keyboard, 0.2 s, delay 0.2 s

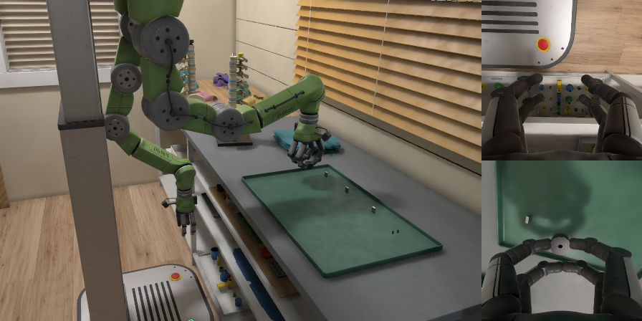R 220 526 1221, 0 100 0, -78 0 -62, 20, tips 19 -20 131, 18 17 131, -18 7 126, -18 -5 126. L -208 887 1404, 0 100 0, -35 0 94, 59, tips 18 38 146, 18 -38 147, -18 -38 146, -18 38 147. Base. Camera 1320, 1 39 92, 100 -2 0

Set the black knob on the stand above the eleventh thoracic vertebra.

R> a14 r19 w30 q13 x14 thumb 0 -1 1 index 0 3 2 middle 0 2 1 ring 0 -2 1
